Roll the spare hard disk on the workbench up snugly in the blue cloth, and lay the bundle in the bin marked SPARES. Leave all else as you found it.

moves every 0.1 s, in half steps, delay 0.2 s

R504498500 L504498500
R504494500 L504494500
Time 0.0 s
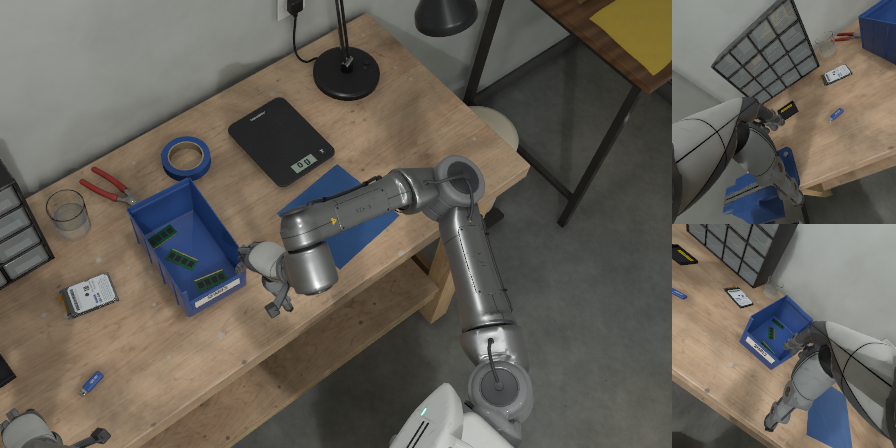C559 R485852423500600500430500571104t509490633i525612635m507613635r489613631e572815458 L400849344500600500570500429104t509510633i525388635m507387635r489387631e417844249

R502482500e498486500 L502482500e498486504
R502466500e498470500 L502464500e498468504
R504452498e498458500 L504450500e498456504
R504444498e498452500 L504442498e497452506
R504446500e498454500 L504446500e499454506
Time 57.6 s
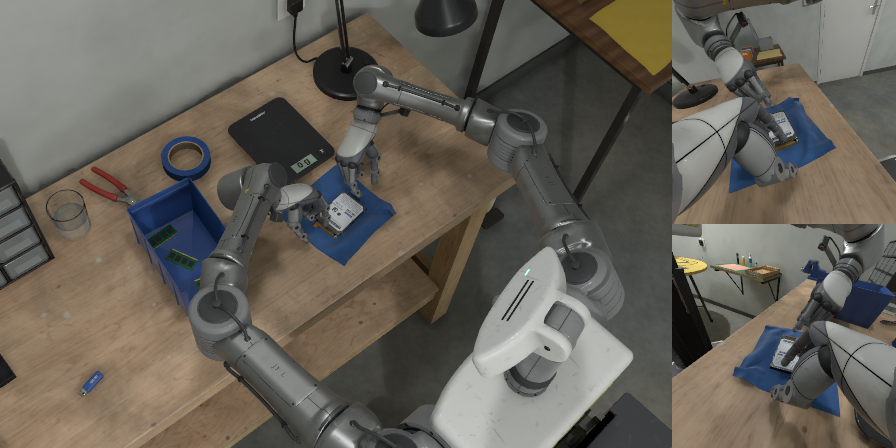C559 R539886506529590466430496429022t514524634i516578635m507546579r489544571e610827495 L510886476534590473432504427025t514478634i516421636m507453580r489457571e471819388

R483472530511500509500 L467472513511500509500i500501500
R476482545520500518500 L450482517518500518500
R473492555525500526500 L440492518525500526500e490478497
R474500559527500527500 L436498521527500529500i500501499
R476502559529500527500 L438502518527500527500t500499500
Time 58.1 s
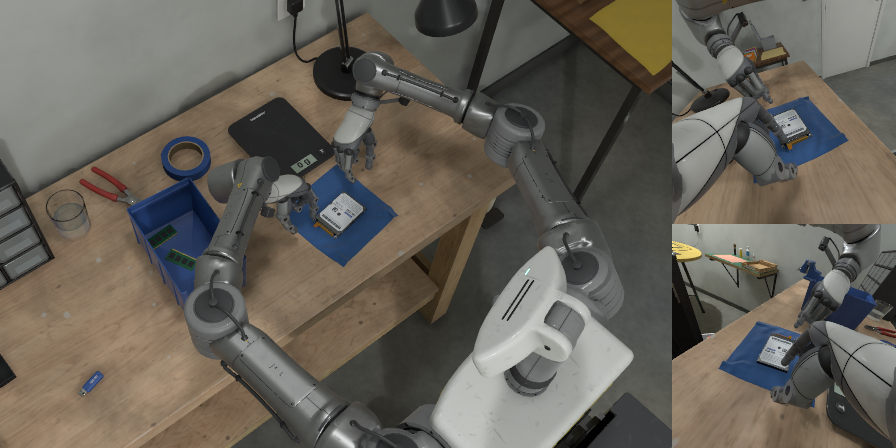C559 R534882516518595476430496428022t514524634i516578635m507547580r489544571e608823495 L500882480524596483432504427024t514477634i516421636m507453580r489457571e469814387

R477502553527500525500 L443504516525500526500
R482502542522500522500 L453502513520500520500
R489502527516500514500 L469500507516500514500
R495500515509500509500 L484500502509500509500
R498498502504500504500
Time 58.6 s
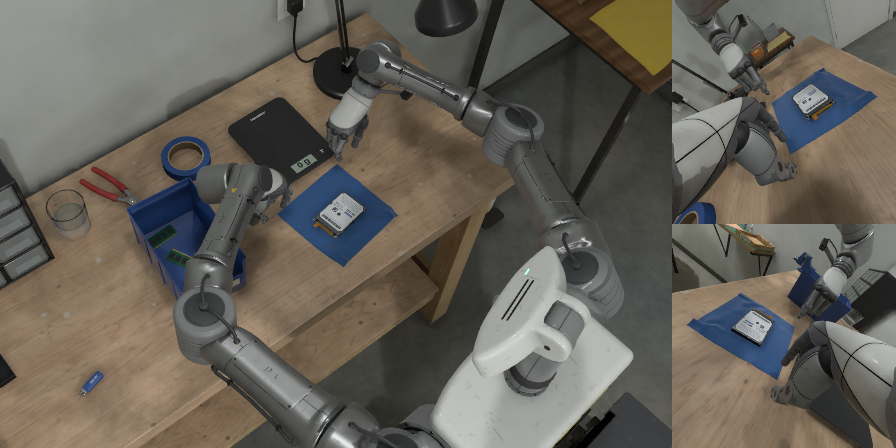C559 R527883529499600495431496427022t514524634i516578635m507547580r489544571e607823495 L486883486504600501431504428023t514476634i516422635m507453580r489457571e465812383

hold
hold
R502496496 L500498496
hold
R501496494
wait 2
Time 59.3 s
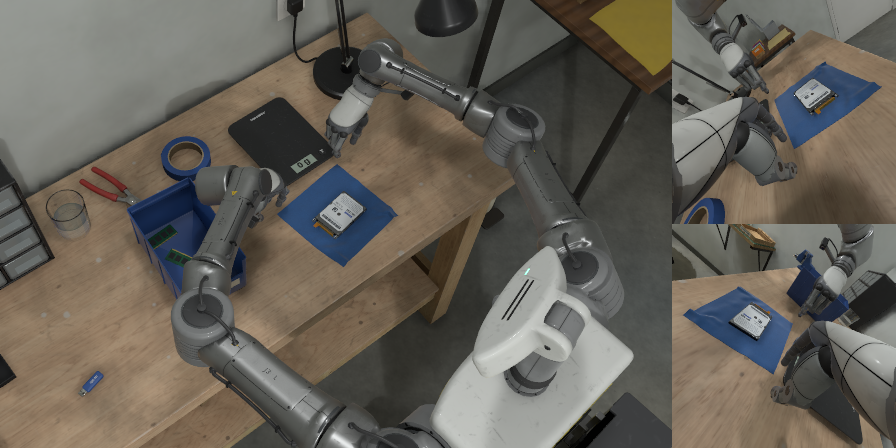C559 R527883530497600497431496427022t514524634i516578635m507547580r489544571e608823495 L485883486503600503431504428023t514476634i516422635m507453580r489457571e465812383

hold
R495500486 L510500503
R487502475e490502499 L519504512
R476508462e492506497 L535510525e536510535
R471514455e492512497 L543514532502498500500e543514542
R476528462 L537526524e538522536
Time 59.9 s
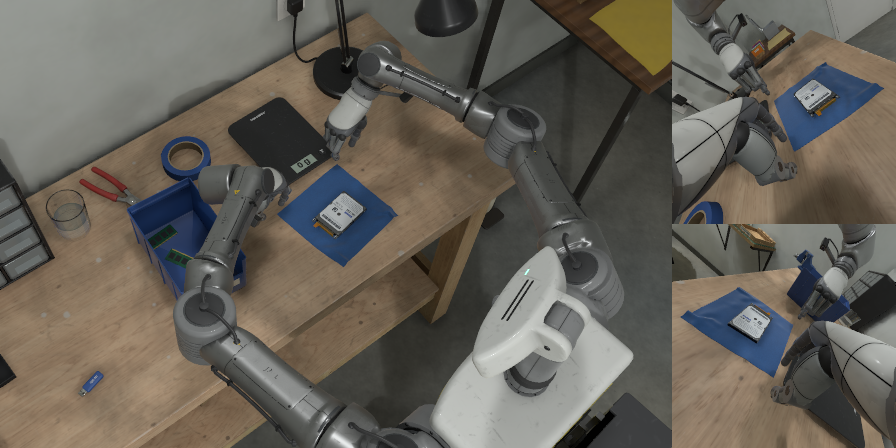C559 R525884527497600497431496427022t514524634i516578635m507547580r489544571e609824495 L488884488503600503431504428023t514476634i516422635m507453580r489457571e468813386

R486534477 L519534512
R495530488 L508532501
R499522492 L502524498
R502510496
L502500496500500500500
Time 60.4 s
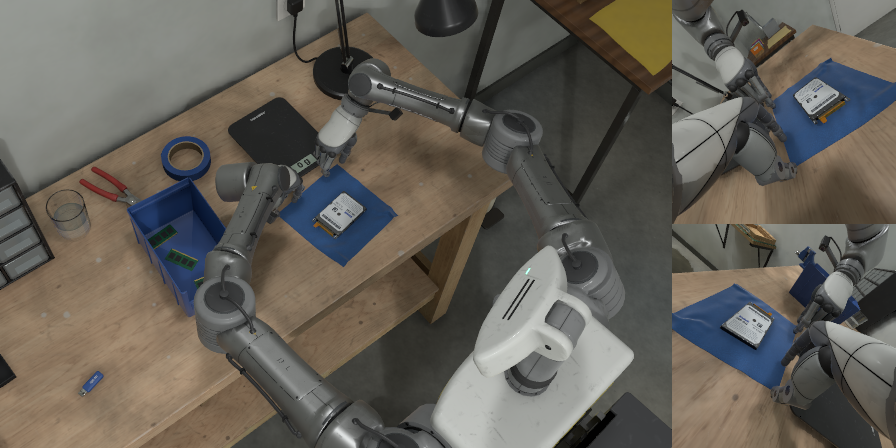C559 R521892521498600497431496427022t514524634i516578635m507547580r489544571e608828494 L494892493503600503431504428023t514476634i516422635m507453580r489457571e473817391

hold
hold
R498498496t500501500i500498500 L502500498i500501500
R497498494t501504500i500495500 Lt501496500i500504500
R497498494i500495500 L504500500t501496500
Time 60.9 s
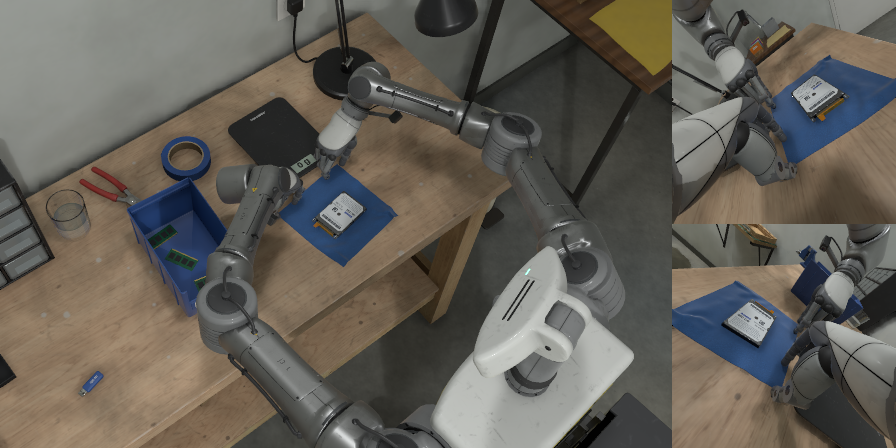C559 R521892521497600497431496427022t514524634i516577635m507547580r489544571e607828494 L494893493503600503431504428023t514476634i517422635m507453580r489457571e474818391

R497498494t501504500i500495500 Li500504500
Rt501503500i500495500 L504500500t501496500i500504500
R497498494t501503500i500495500 L504500498i500504500
Rt500504500i500494500 L504500498t501496500i500504500
R497498494i500494500 L504500500t501496500i500504500
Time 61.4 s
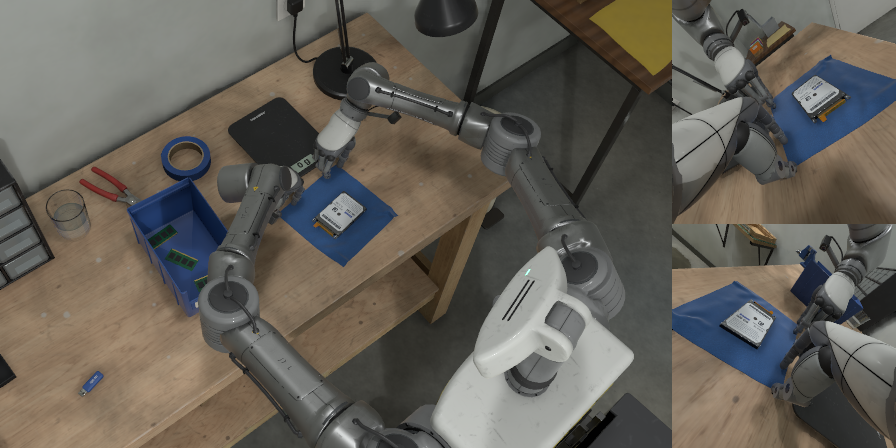C559 R520892521497600497431496427013t515529634i517569636m507547580r489544571e607828494 L494893494503600503431504428017t515474634i517429635m507453580r489457571e474818392

R497498494t501504500i501494500 L504500500t501495500i500504500
R497498494t501504500i501494500 L506500499t501495500i500504500
R497498494t501504500i501494500 Lt501495500i500504500
Rt500504500i500494500 L506500497t501495500i500505500
R499498494t501504500i501494499 L504500498t501494500i501505500
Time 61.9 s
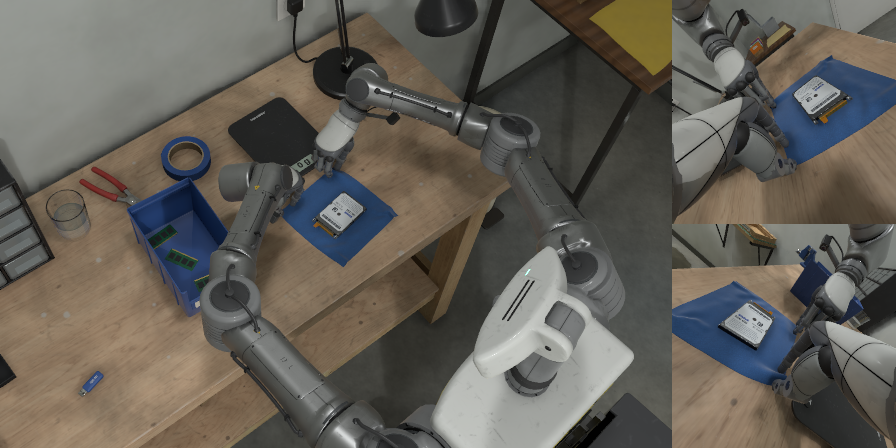C559 R520893520497600497431496427003t516535634i518560636m507547580r489544571e607828494 L495892495503600503431504428010t515470634i517435635m507453580r489457571e475818393

R499498494t501504500i501493498 L504500500t501494500i501505500
Rt501505500i501493498 Lt501493500i500505500
Rt501505500 Lt501493500i500505500
Rt501506500 Lt501493499i500505499
R500498496t501507500 L504500496t501492500i501506499
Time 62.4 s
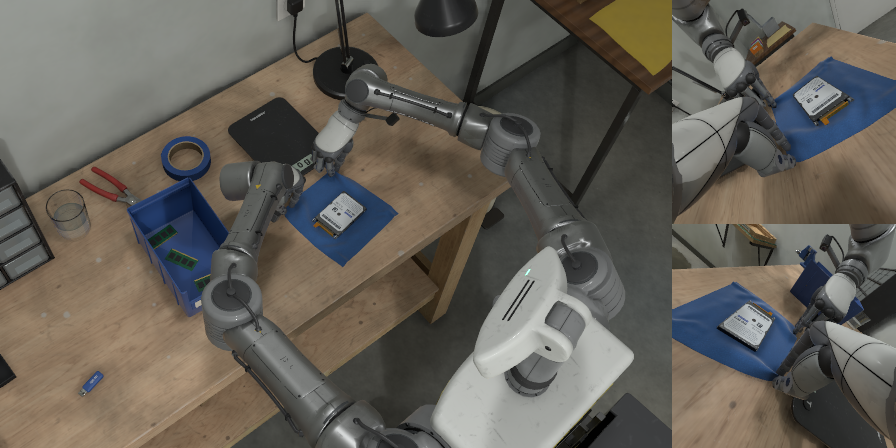C559 R520892519497600497431496427000t516538635i518555635m507547580r489544571e607829494 L495892495503600503431504428000t516464635i518442636m507453580r489457571e475818393

R501490494t502508499 L503492494
R503482494i500499500 L505482491t501493499
R505474493t501512496i501492497m500500499r500500499 L505474491t501491499
R505474491t502518494i503485494m500500497r500500497 L505474491t501492498i500504499
R503482492t503524492i504480492m500500496 L503482494t502486495i502511496m500500497r500499498
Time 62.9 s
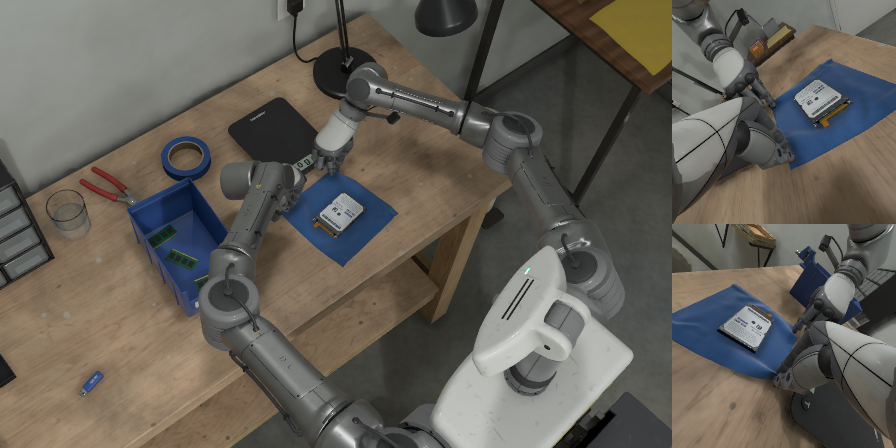C559 R520890519497600497431496427000t517540636i518555636m507547580r489544571e609827494 L496890494503600503431504428000t517457636i518445636m507453580r489457571e474816392

Rt503525492i503481492r500500497 L502492496t502480492i503519492r500500497
Rt503525491m500500497r500500497 Lt501497499i500500501m500500496r500500497
R500498498t503526491m500500497r500500497 Lm500500498r500500498
Rt503525491i503480491m500500497r500500497 Lm500500501r500500501
Rt503525491m500500497r500501497 Lt501492498i500506498m500500499r500499499
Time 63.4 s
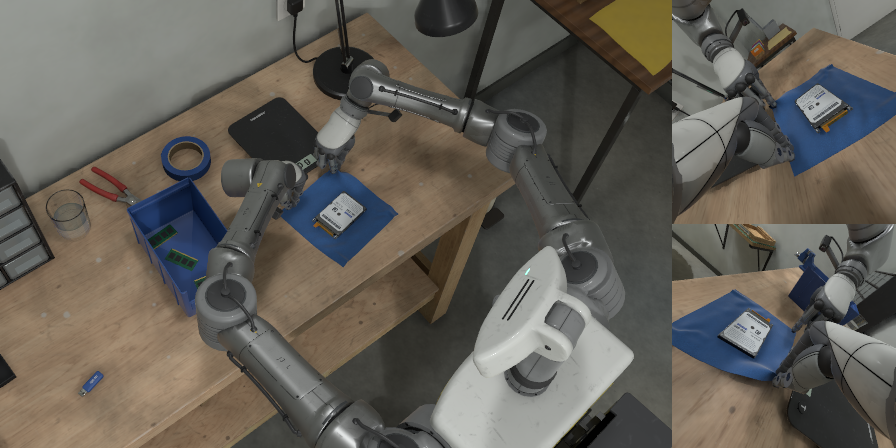C559 R520888519497600497431496427000t517540636i519554635m507547574r489544566e610827495 L496888494503600503431504428000t517457635i519443636m507453576r489457567e473815392

Rt503525491m500500497r500501497 L501496494t501493498
Rt503525491m500500497r500501497 Lt501494498r500499498
Rt503525491m500501497r500501498 Lt501495498i501505498
Rt503525491r500501499 Lt501495498i501505499
Rt503525491m500501498r500501499
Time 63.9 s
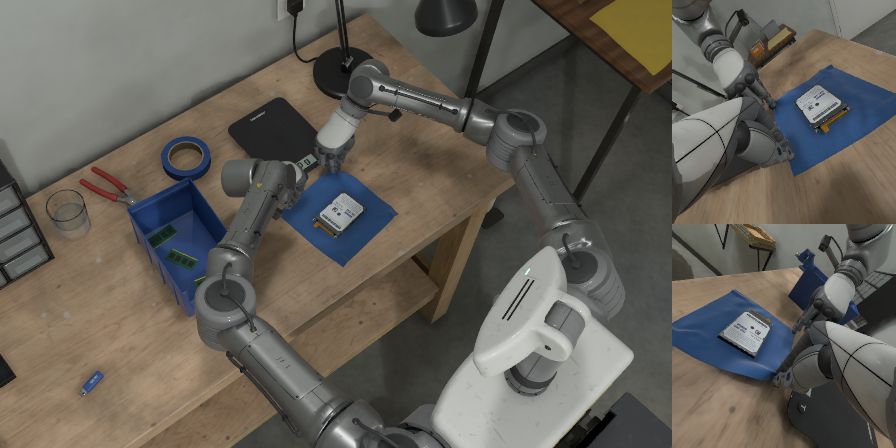C559 R520888519497600497431496427000t517541636i518555636m507547569r489545561e610827495 L497888494503600503431504428000t517456635i518444636m507453575r489455566e473815391

Rt503525491m500501499
R507494491502500504500t503525491 L507494491502500502500
R516486484507500505500t503524491 L516486480505500506500t501495498e485480489
R530480475511500511500t503524491 L525478469511500511500e469460475
R538476464516502516500t503525491 L532474459518498518500e465436471
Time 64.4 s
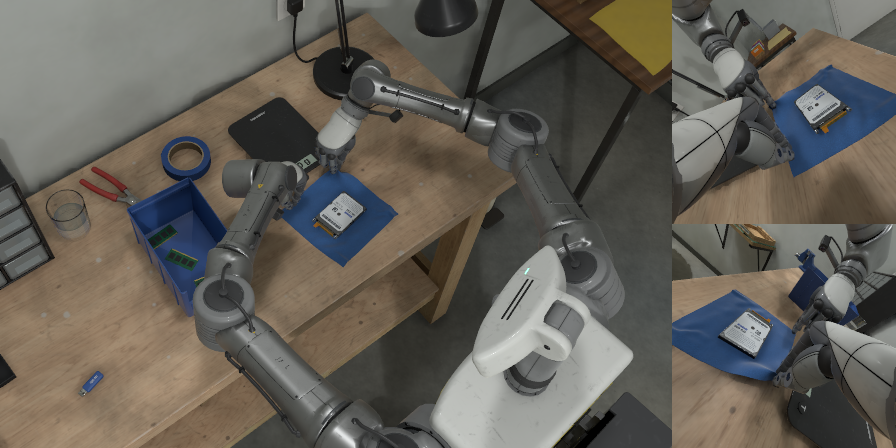C559 R522887518495600499431496427000t517541636i518555636m507549567r489546560e614827495 L498887493501600504431504428000t517456635i519444636m507453575r489455566e471813390

R544478459520500522500t503525491 L535478454522498522500
R544486459523500524500t503525491e600494494 L537488452522502522500m500500499
R542500463523500524500t503525491e591498489 L541502452522502520500
R540510464521500524500t503525491e587504483 L541514452522502520500
R536516462518498522500t503525491 L534518458522500520500t501495498
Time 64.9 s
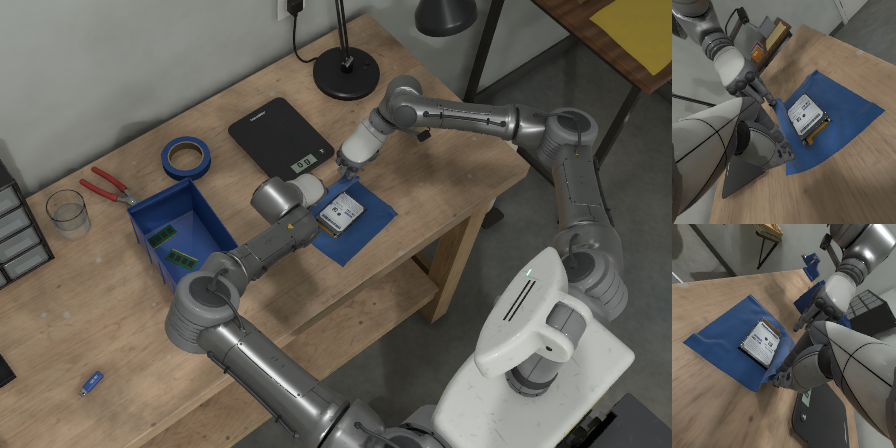C559 R532883510478596517432497427000t517541636i518555636m507549567r489546560e640825495 L506883483483596521430503428000t517456635i519444636m507453574r489455566e463801381

R529514469516498516500t503525491 L525516469518500516500i501504498r500500499
R522510478511500511500t503525491 L516512480511498511500
R511506489505500506500t503525491 L507506491i500503499
Rt503525491
Rt503525491 L498500498502500500500
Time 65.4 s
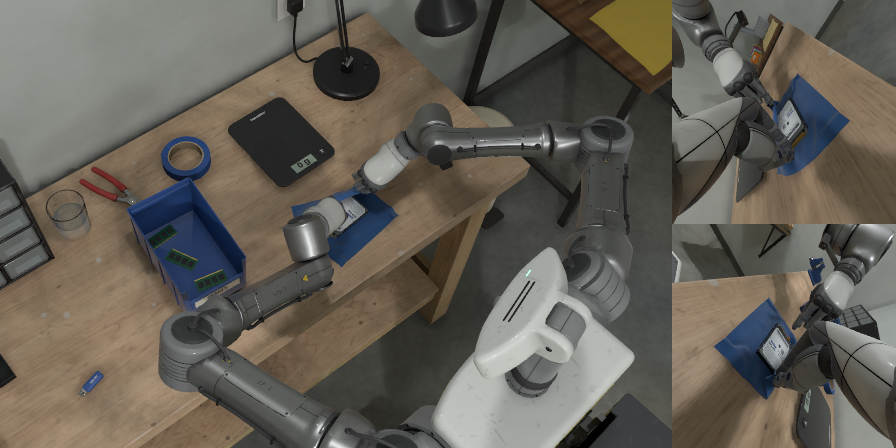C559 R538886504465590528432497426000t517540636i518555636m507549567r489546560e654826492 L512886477471590533430504429000t517456634i519444636m507453574r489455565e459817374

Rt503525491 Lt501496499
R500496496t503525491
Rt503525491 L500496496i501503499
Rt503525491 Lt501496498
Rt503525491
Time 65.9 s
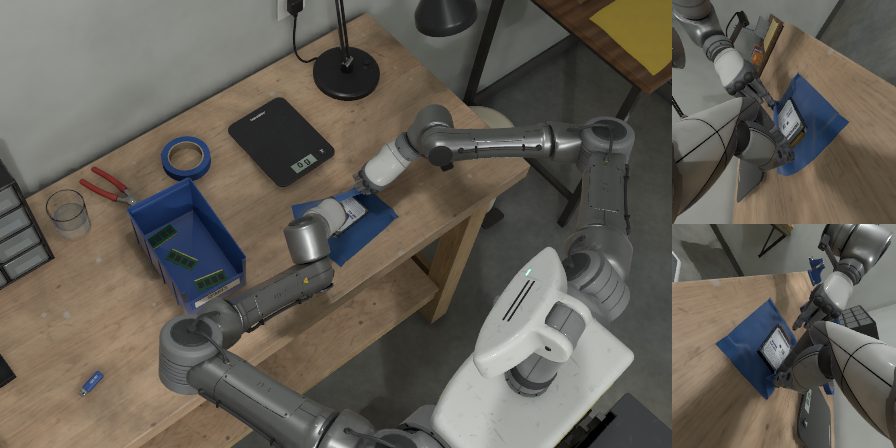C559 R538886504465590527433496426000t517540636i518555636m507549567r489546560e654826492 L512886477471590534430504429000t517457634i519444636m507453574r489455565e459818374

Rt503525491
Rt503525491 L498498498
R494494503496500496500t503525491 L488492497498500496500t500501500i500497501m500500501r500500501
R485490510491500493500t503525491 L476486496491500493500t498513500i498486501m500500504r500501504
R472484519486500485500t503525491 L456480501484500486500t497521500i498477501m499500506r500501506
R463482528482500480500t503525491 L442478506480500480500t497519500i498481499
R465486528482500480500t503525491 L443482512482500480500t499510500m500500502e524378536
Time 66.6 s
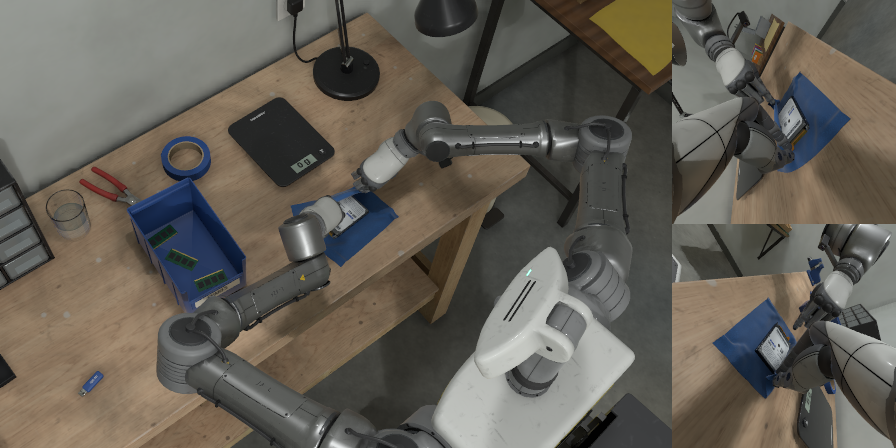C559 R536885506468592523432496426000t517540636i518555636m507549567r489546560e648826493 L509885477474592530430504429004t516464634i518435637m507453577r489456568e458810374

R470494521484500482500t503525491 L451490517484500486500i499497499m500500501e539394546
R478498518486500485500t503525491 L460494518487498489500
R476498519486500485500t503525491 L464494520489498487500t500499500
R468508523484500482500t503525491 L458498522484498484500
R459514528484500480500t503525491 L448504525478500480500
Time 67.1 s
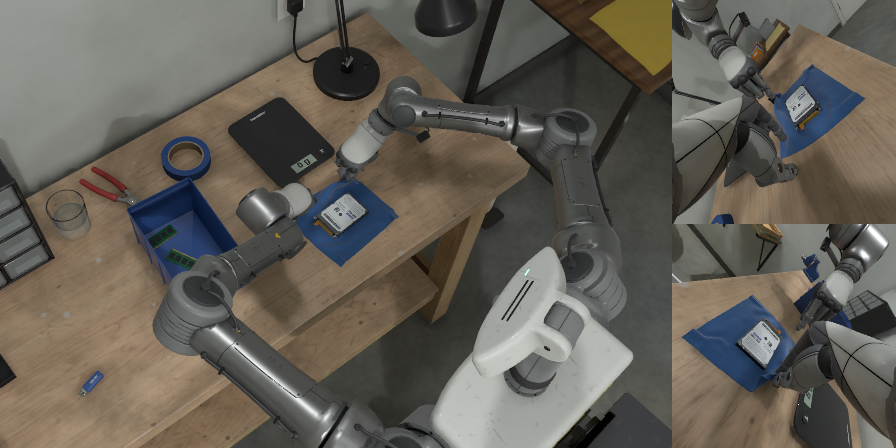C559 R528884512483598509432495427000t517541636i518555636m507549567r489546560e630826496 L496883481488598517431504428025t514478634i516420636m507453580r489456571e464791382

R462520526486500483500t503524491 L452506521480500482500
R474520519491502489500t503524491 L469504515486500485500
R491512509t503524491 L488498505
Rt503524491 Lt500499500
Rt503524491
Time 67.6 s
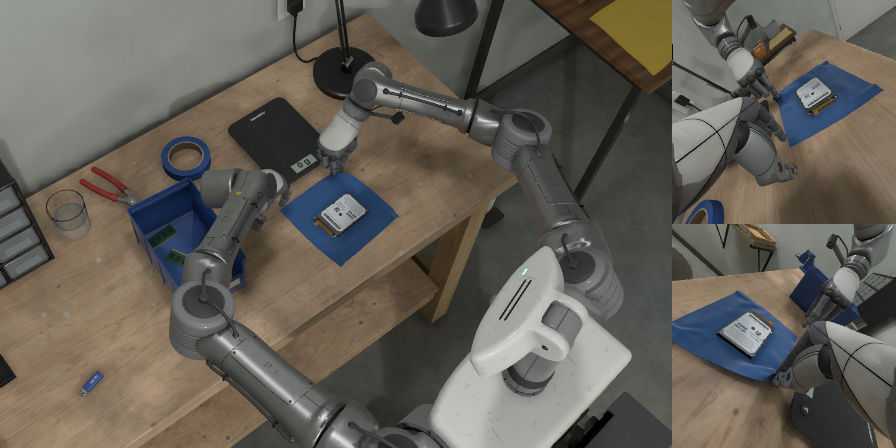C559 R520889518497600496431495428000t517541636i518555636m507549567r489546560e611827495 L486884487503600503432505427024t514477634i516420636m507453580r489456571e466807385

R500496496t503524491
Rt503524491
Rt503524491 L500500498
Rt503524491
Rt503524491
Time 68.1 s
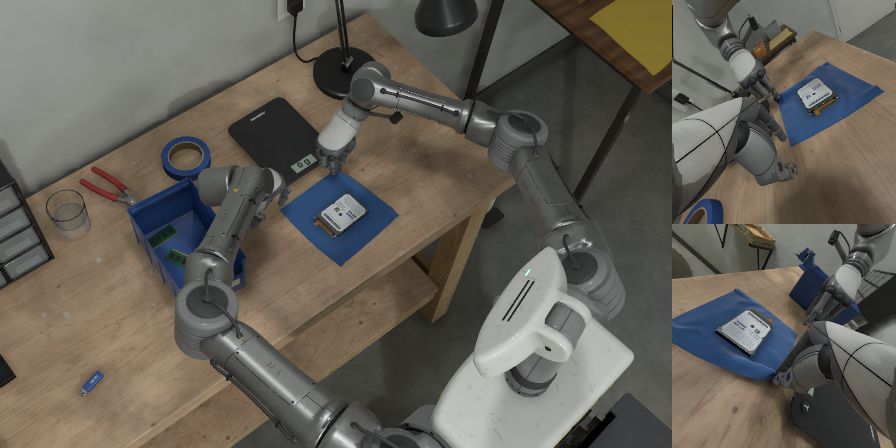C559 R521889518497600497431496428000t517541636i518555636m507549567r489546560e610827495 L486884486503600503432504427024t514476634i516420636m507453580r489456571e466807385

Rt503524491 L506498499500502500500
Rt503524491 L513500509500504500500
Rt503524491 L526506521500508500500
Rt503524491 L540510534500512500500
Rt503524491 L542520536500512500500e564534552
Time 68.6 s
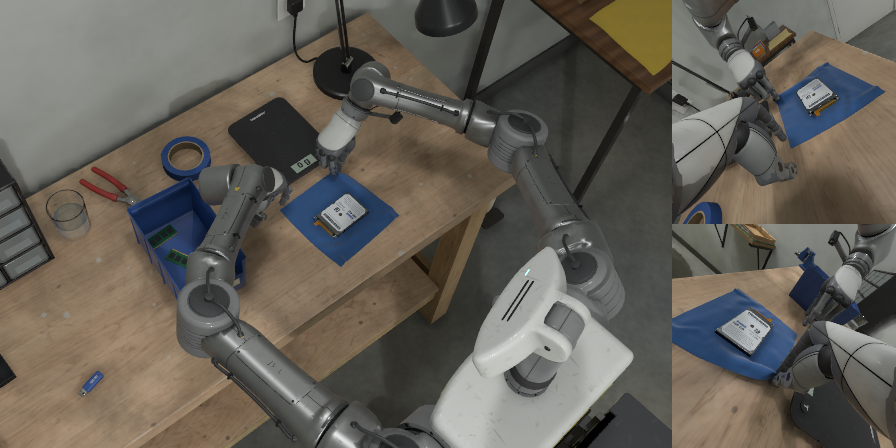C559 R521889518497600497431496428000t517541636i518555636m507549567r489546560e611827495 L488884488503600503430504429024t514476634i516420636m507453580r489456571e469809388

Rt503524491 L531530525500508502500e557532544
Rt503524491 L515534511e541530530
Rt503525491 L504528500502502500500
Rt503525491 L499516494
Rt503524491 L499506494
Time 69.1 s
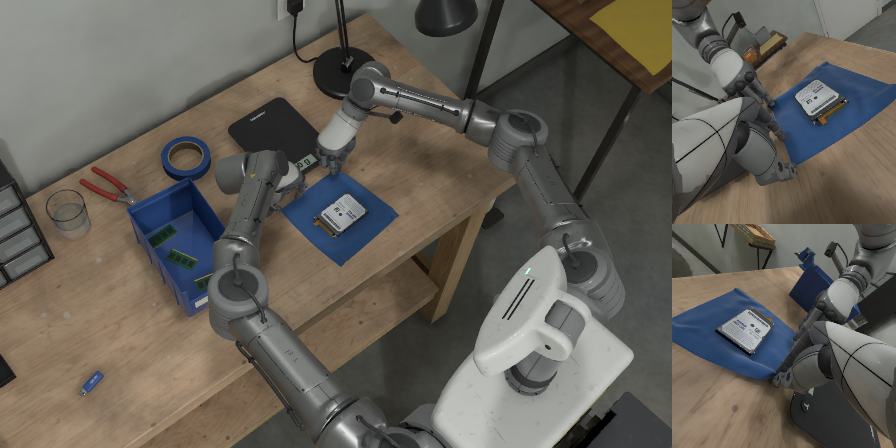C559 R521889519497600497431496428000t517541636i518555636m507549567r489546560e611827495 L495891495503600502425504434024t514476634i516420636m507453580r489456571e479816396

Rt503524491 L502502496
Rt503524491 Lt500501501
Rt503525491 Li500501500
Rt503525491 Lt500498501i500504500
Rt503524491 L502502498t501496500i500505500
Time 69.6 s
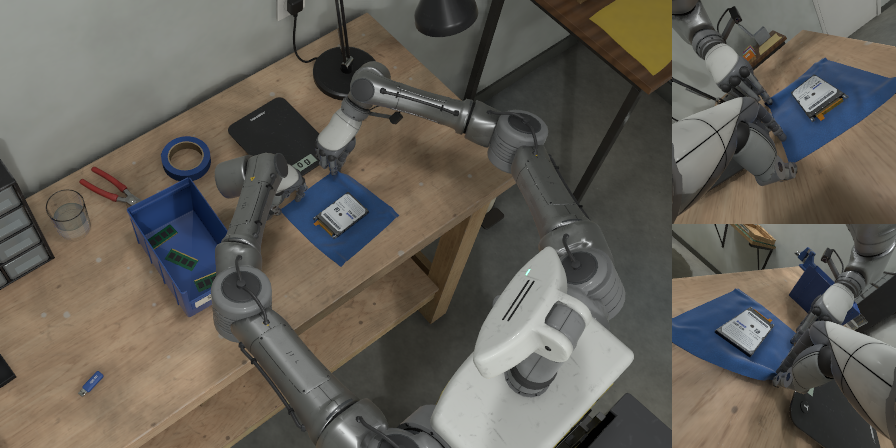C559 R521889518497600497431496428000t517541636i518555636m507549567r489546560e610827495 L495892495503600503425504434023t514476634i516420636m507453580r489456571e479817396

Rt503524491 L504502498t501495500i500506500
Rt503524491 L506502499t501494500i500506500
Rt503525491 L506502499i500506500
Rt503525491 L506502499t501493500i500507500
Rt503524491 L506502499t501493500i500507500
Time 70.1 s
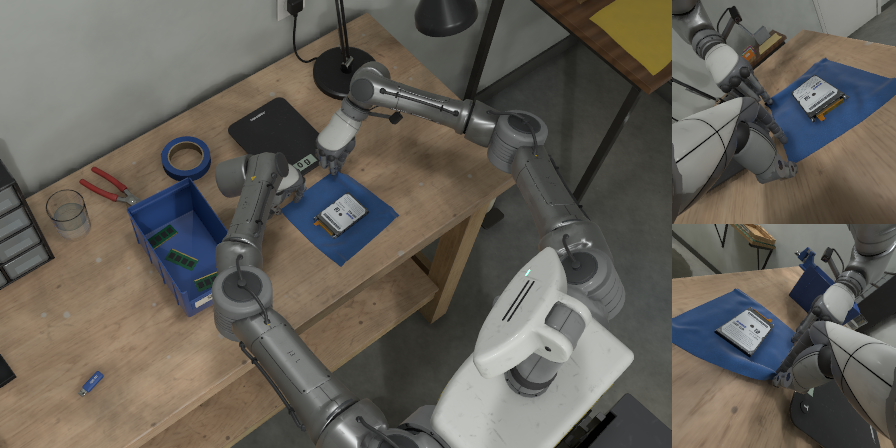C559 R521889518497600497431496428000t517541636i518555636m507549567r489546560e610827495 L495892496503600503425504434018t514474635i517428636m507453580r489456571e480817397

Rt503524491 L508502499t501492499i500507499
Rt503524491 L508502499t502492499i501507499
Rt503525491 L506502499t502492499i501506500
Rt503525491 L506502499
Rt503524491 Lt501495500i500505500
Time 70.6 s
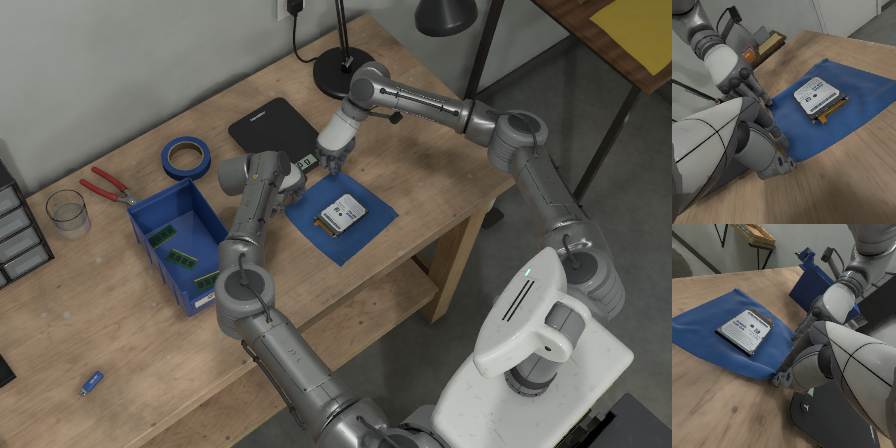C559 R521889518497600497431496428000t517541636i518555636m507549567r489546560e610827495 L496892497503600503425504434005t516467635i517439635m507453580r489456571e481817398

Rt503524491 L506500497t501495500i501505499
Rt503524491 L506502499t501494500i501506499
Rt503525491 L506502499t501493500i501504499
Rt503525491 Lt501493499
Rt503524491 Lt501491499i500503499
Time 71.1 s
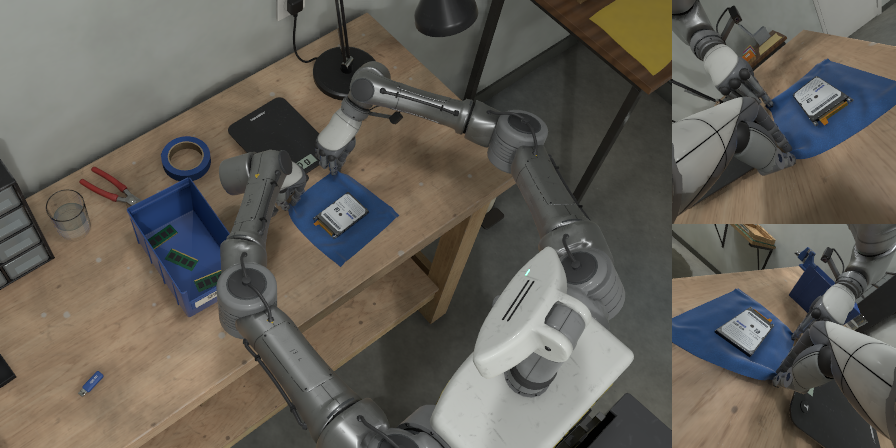C559 R521889518497600497431496428000t517541636i518555636m507549567r489546560e610827495 L497892497503600503425504434000t516463635i518446635m506453580r489456571e482817398

Rt503524491 Lt502490499
Rt503524491 L504498496
Rt503525491 L507488493i500501499
Rt503525491 L509478491t502484495i502511496m500500498r500500499
Rt503524491 L509472487t503477491i504520492m500500496r500500497
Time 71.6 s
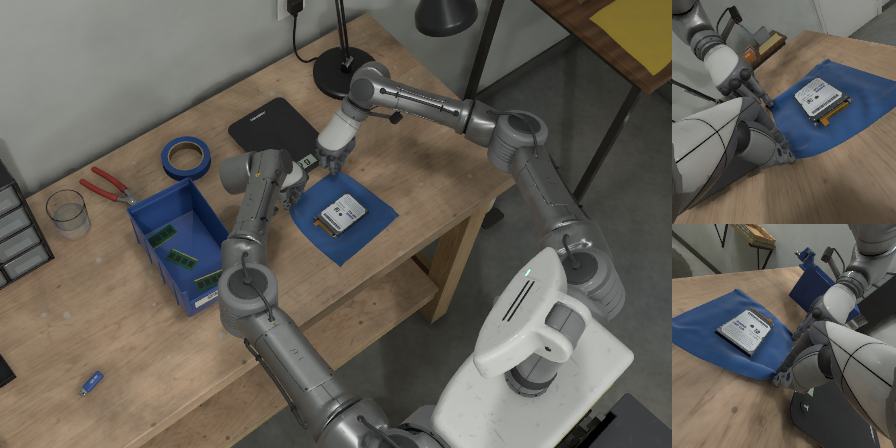C559 R521889518497600497431496428000t517541636i518555636m507549567r489546560e610827495 L497892497503600503425504434000t517459636i518444636m506453580r489456571e481817398

Rt503524491 L507476487t503472488i505526489
Rt503524491 L503486492500500500500t504472488m500500497r500500497
Rt503525491 L502494496t504472489m500500497r500500497
Rt503525491 Lt503473489m500500497r500500497
Rt503524491 Lt503472489m500500497r500499497
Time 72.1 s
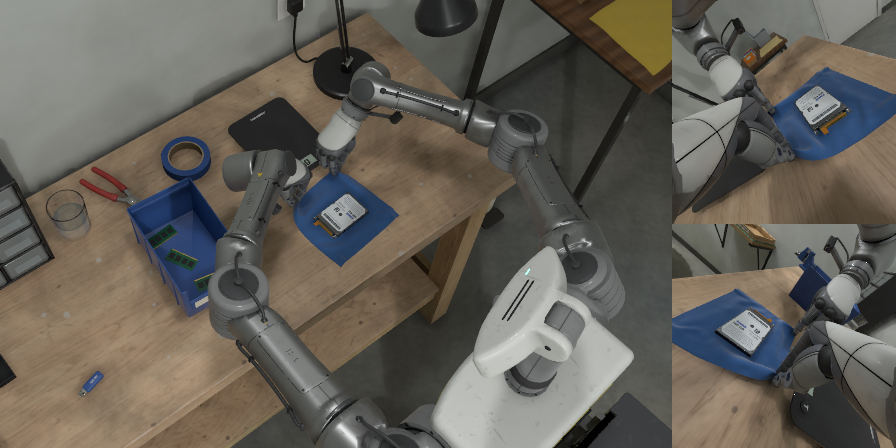C559 R521889518497600497431496428000t517541636i518555636m507549567r489546560e611827495 L499888496503600503425504434000t517457636i518444636m506453576r489456567e478814396

R505494491500500502500t503524491 L501496494502498502500t503472489m500500497r500499497
R512486485502500504500t503524491 L505492487502494504500t503472489m500500497r500499497
R524478477507500507500t503525491e545490507 L510484479507490507500t503473488m500500497r500499497e474464483
R531474473511500511500t503525491 L519478470511486511500t503472488m500500497e465436475
R537476466516500514500t503524491 L526478461518488514500t503473488i505526488m500499498r500499498
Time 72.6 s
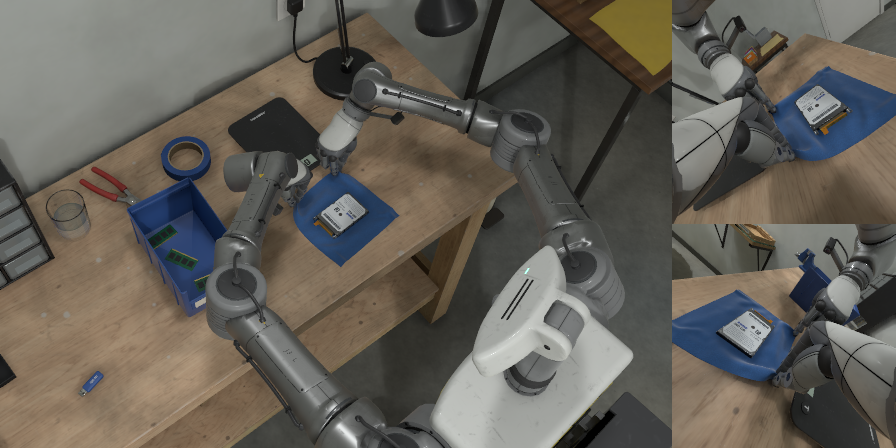C559 R522888517495600498431495428000t517541636i518555636m507549567r489546560e617826496 L499887495501600504427504432000t517457636i518444636m507452571r489455562e474809394

R538480464518500518500t503524491 L532480457520494518500t503472488r500499499
R537488466518500518500t503524491 L533492452516502516500t503472488e495430488
R531494473514500517500t503525491 L530498457513504513500t503473489e462530464
R524500475512500515500t503525491 L521504466513500511500t503473489e440596446
R518502476511498513500t503525491e526502495 L509504471515496511500t503473489e455594450
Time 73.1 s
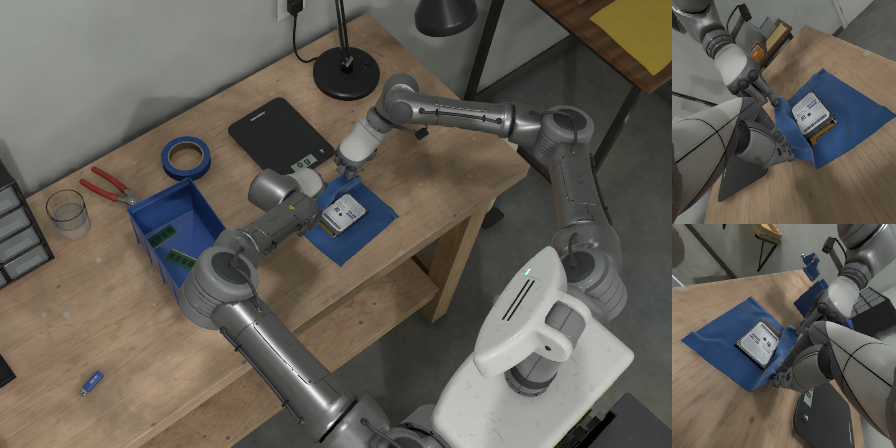C559 R531883510481597513432497427000t517541636i518555636m507549567r489546560e638824496 L506883487487598517429503429000t517457635i518444636m507452568r489454560e468793387

R525508471514498515500t503524491e553504487 L517508468518498514500t503473489
R537514470516500516500t503524491e563506483 L527514465518500516500t503473489
R535516470514500515500t503525491e555504484 L527516469516500514500t503473489
R524512477509500511500t503525491e535502488 L518512476511498511500t503473489
R511508485505500508500t503525491e515508492 L507510485507498505500t503473489
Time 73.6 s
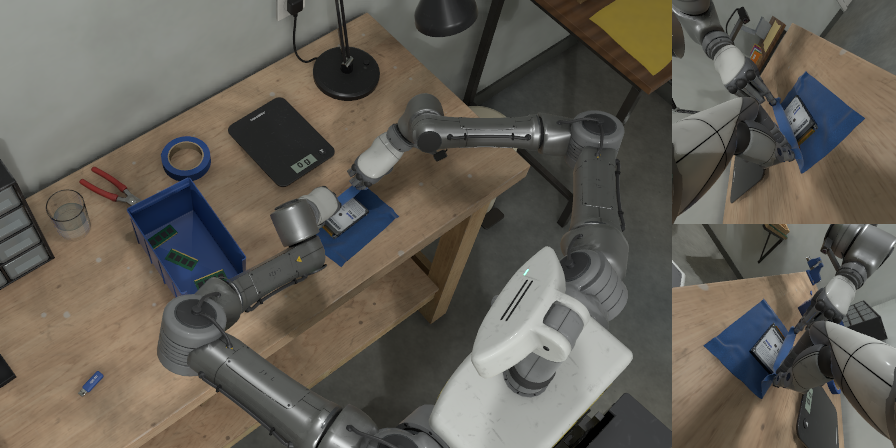C559 R537885504469592524432496426000t517541636i518555636m507549567r489546560e653824492 L511885479475592530429504429000t517457635i518443636m507452568r489454560e460814376

R501502494t503524491 Lt503473489
Rt503524491 Lt503473489
Rt503525491 Lt503473489
Rt503525491 Lt503473489
Rt503525491 Lt503473489
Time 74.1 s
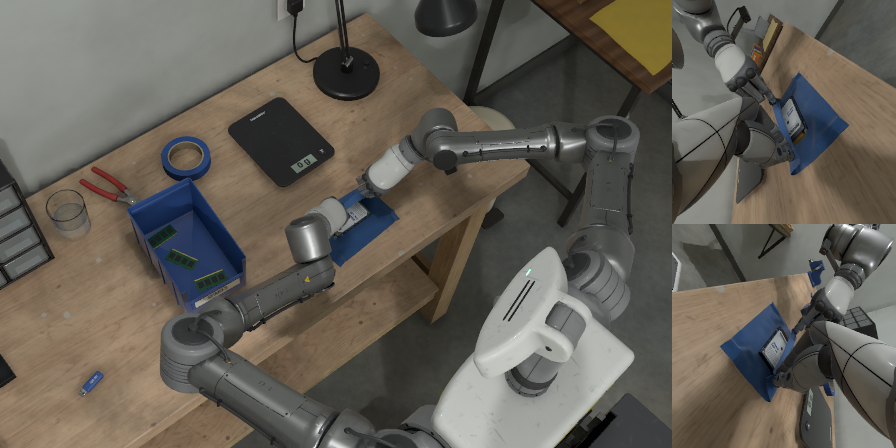C559 R539887503465590527433496426000t517541636i518555636m507549567r489546560e656824491 L513887478471590533430504429000t517457635i518443636m507452568r489454560e460818374

Rt503524491 Lt503473489
R500498498t503524491 Lt503473489
Rt503525491 Lt503473489
Rt503525491 Lt503473489
Rt503525491 Lt503473489
Rt503524491 Lt503473489
R502498498t503522492i503482492m500500501r500500501 L498498496t503476490i505523490r500500501
R502498500t500508496i500497498m500499505r500499504 L497498494t500491495i501508496m500501504r500502504
R504498502t498491498i498515500m500498508r500499507 L495498494t498511499i499488500m500501509r500501506
R504498502t497483499i498524501m500497509r500498509 L495498492t497519499i499480499m500500508r500503508
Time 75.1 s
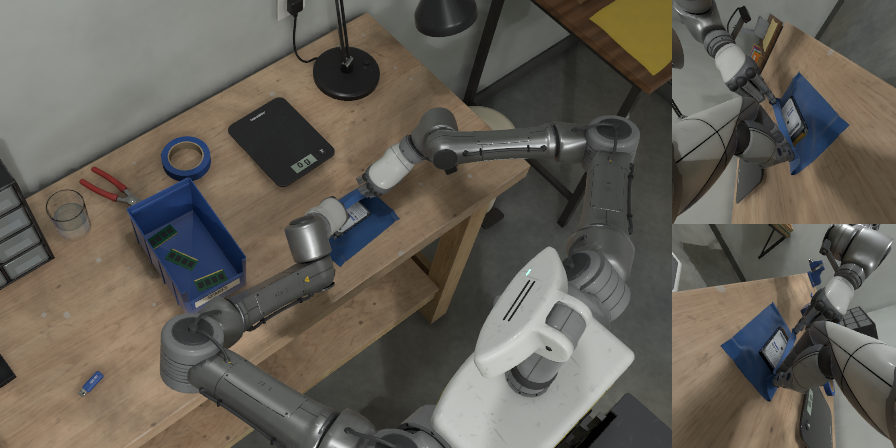C559 R540887503465590527433496426000t517541635i518556636m507548569r489546562e656824491 L512887477471590533430504429000t517457635i518443636m507452569r489454562e459818374

R504498502t497481500i499521500m500500504r500498507 L495498492t497521500i499478499m500500506r500502507
R504498502t498490500i499510499m500500502 L497498492t498511500i499488500
R506490499i500501499m500500502 L499492490i499497500m500500502
R511478491500500498500m500500502 L505478485m500500502
R523470486495500492500m500501502 L511470475495500494500t500499500
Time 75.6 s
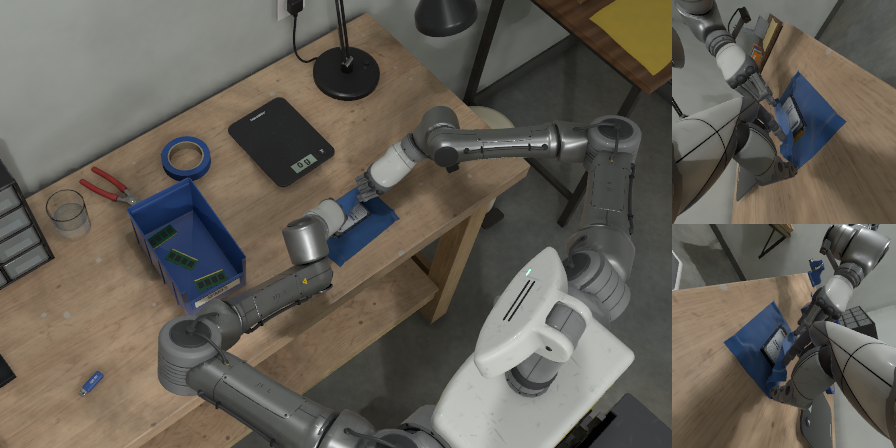C559 R541886504465590527433496426023t514523634i516579635m507546578r489543571e657824491 L512886476471590533430504429024t514477634i516421635m507453579r489457571e458818373

R536476482486500485500 L518476458486500485500i500501500
R544486481478500478500 L519488446478500478500
R548496481473500473500 L518496442473500473500
R550500483473500471500 L516500440471500471500
R549502483473500473500 L518502442473500473500i500501500
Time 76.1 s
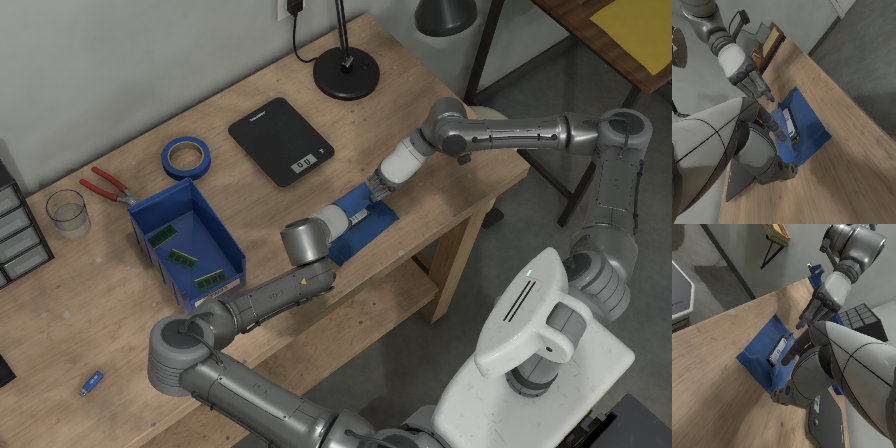C559 R551882500478596515432496427023t514523634i516578635m507547580r489543571e659818491 L516882465484596521430504428023t514476634i516421635m507453580r489457571e455809370

R541502486475500476500 L515502450475500476500
R531502489482500482500 L512502461482500482500e502458504
R519500492489500487500 L505498475489500489500
hold
hold
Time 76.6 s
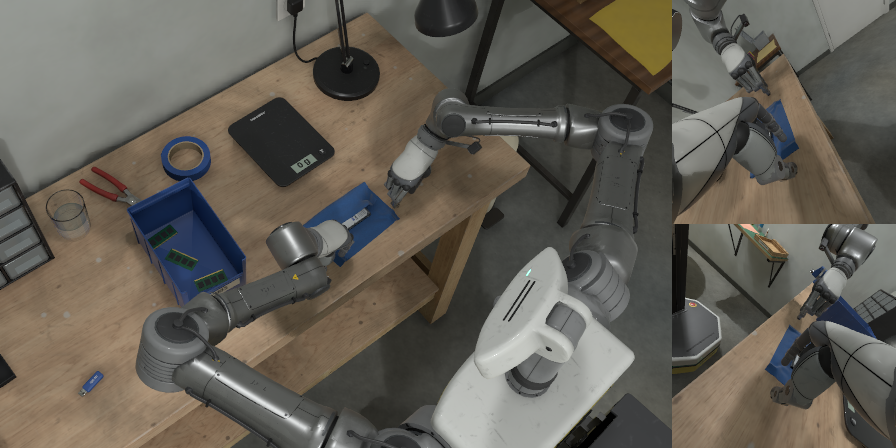C559 R561883497496600498431496428023t514523634i516578635m507547580r489543571e659816492 L520883454502600504431505428023t514476634i516422635m507453580r489457571e454799368

R500498496
hold
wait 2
R500500496 L502502496
hold
hold
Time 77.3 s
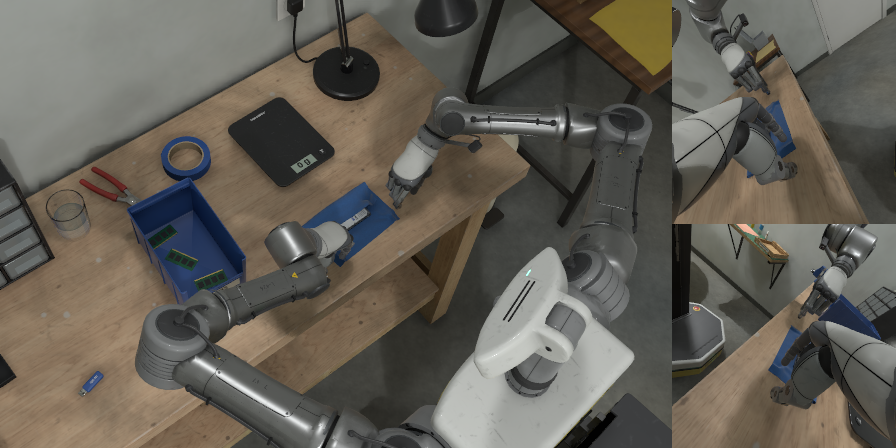C559 R561883497497600497431496428023t514523634i516578635m507547580r489543571e658816492 L520883454503600503431504428023t514476634i516422635m507453580r489457571e455798369

hold
R493500491 L507502507500502500500
R482504480500502500500 L514504519
R470510467500504500500e479510506 L524510534500504500500
R464516462500506500500 L530516541500506500500
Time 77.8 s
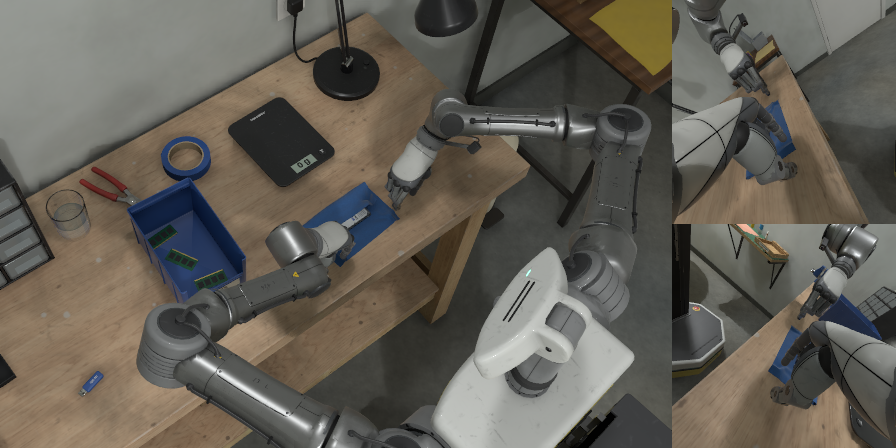C559 R559884495497600497431496428023t514523634i516578635m507547580r489543571e658817492 L522884456503600503430504428023t514476634i516422635m507453580r489457571e456799371

R471528469500506500500 L526528534
R484536480 L516536518500502500500
R493532489 L504534504
R497522494 L500522498
R500510496 L502510496
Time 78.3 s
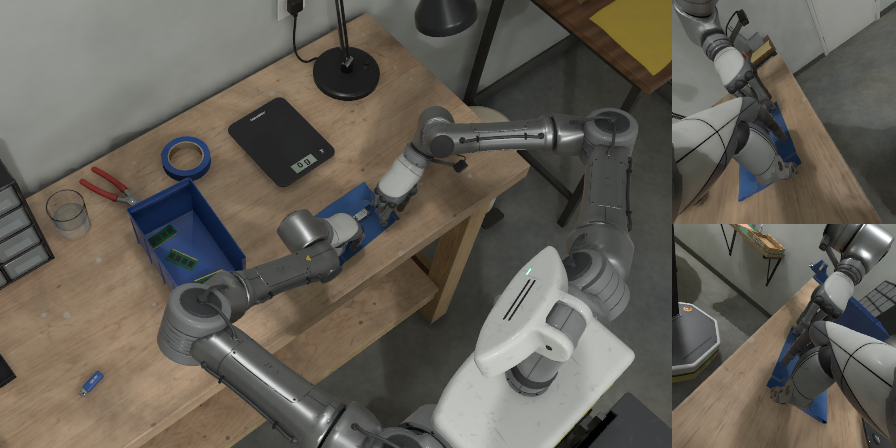C559 R554892489497600497428496431023t514523634i516578635m507547580r489543571e654822492 L526892464503600502428504431023t514476634i516422635m507453580r489457571e462803380

hold
Rt500501500
hold
Rt500502500i500499500 Lt500498500i500501500
R500502496t501505500i500496500 Lt501495500i500504500
R498500496 L502502498
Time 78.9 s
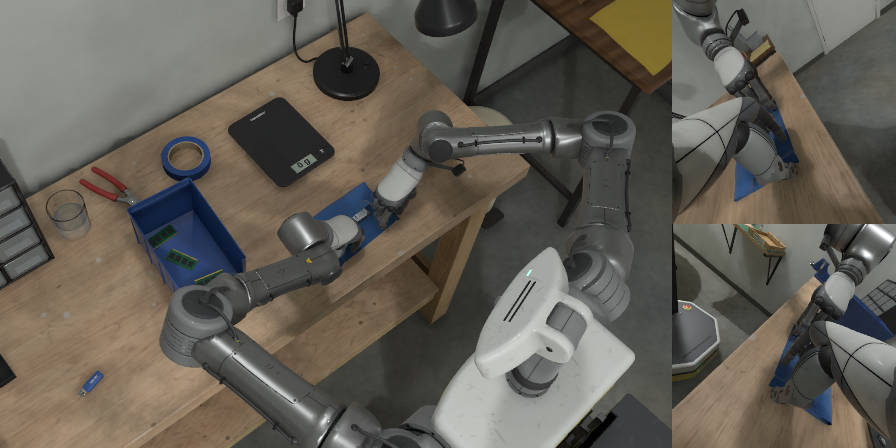C559 R553892489497600497428496431023t514523634i516578635m507547580r489543571e653822492 L527892463503600502428504431023t514477634i516422635m507453580r489457571e462804380

R497500494i500496500 L504502500t501495500i500504500
Rt501505500i500496500 L504502502t501494500i500504500
R497500494t501505500i500496500 L504502500i500504500
Rt501505500i500496500 L504502500t501494500i500505500
R497502494t501505500i500496500 L504502500t501494500i500505500
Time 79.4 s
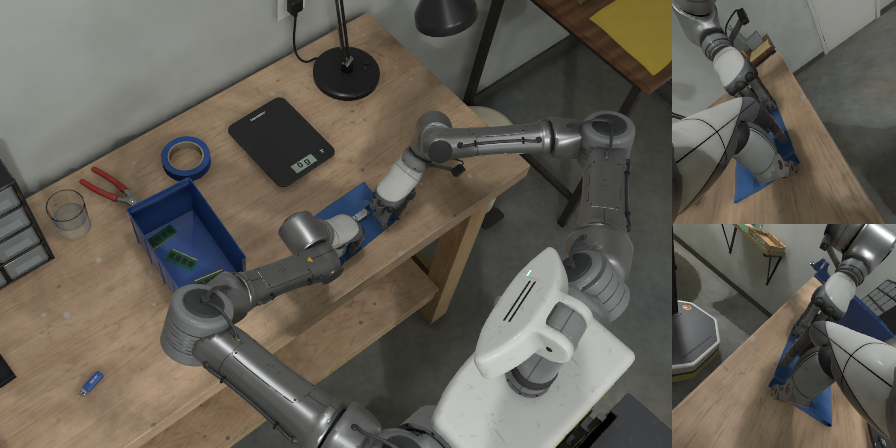C559 R553892488497600497428496431016t515528634i517572635m507547580r489543571e653822492 L527892464503600502428503431016t515473635i517428635m507453580r489457571e462804381

R497502494t501505500i500496500 L504502500t501493500i500505500
R495502494t501506500i500495500 L504502500t501493499i500505500
R495502494t501507499i500495500 Lt501493499i500505500
R497502494t501507499i500495500 L502502500t501493499i500505500
R497502492t501507500i500495500 L504502500t501495500i501505500
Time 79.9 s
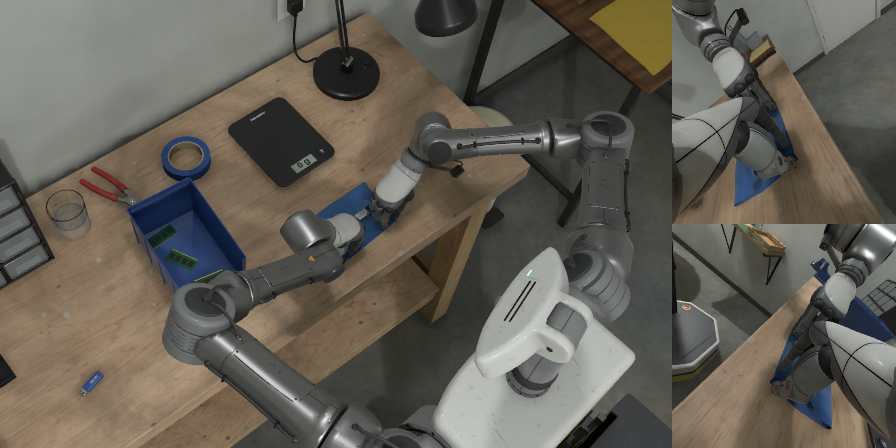C559 R552892488497600497428496431008t515532635i517565636m507547580r489543571e653823493 L528892465503600502428504431006t516466634i517436636m507453580r489457571e463804382

R497500492i501495500 L504502500t501495500i501506500
Rt501505500i501495500 L504500500t501495500i501506500
R497502494t501507500i501495500 Lt501494499i501506499
Rt501507499i500495499 Lt501494500i501506499
Rt501508499i500494498 Lt501495500i501505499
